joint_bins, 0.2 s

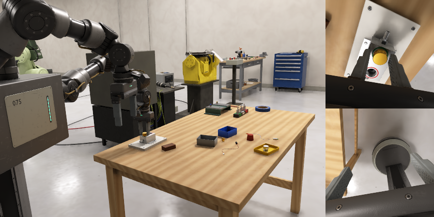R joints 139 -12 -116 87 -54 50 -166, 451 70 316, 0 0 -100, 0 -100 0, 110. L joints 3 108 -29 113 -59 7 9, 299 607 73, 0 0 -100, -98 20 0, 35. Torso joints 684. Base. Camera 837 -740 553, -29 93 -23, 96 29 -4

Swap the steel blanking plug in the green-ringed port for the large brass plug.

128 128 128 128 128 128 128 255 132 127 127 129 125 127 211 80 127 128 128 128
